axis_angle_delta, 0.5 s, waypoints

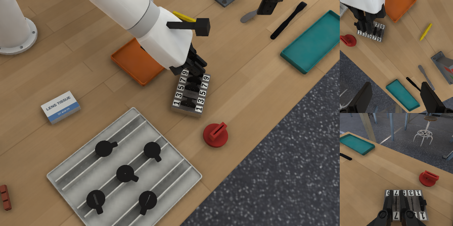R 453 -36 99, 60 48 -64, 63 -78 0, 11. L 445 129 219, 1 -4 -100, -84 54 -3, 89. Camera 711 -358 668, -30 31 -90, 60 79 7

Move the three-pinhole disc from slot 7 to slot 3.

right position: 0.0 0.0 -2.9; rotation: 0.39 -0.92 -0.10 0.4; gripper: 0.0
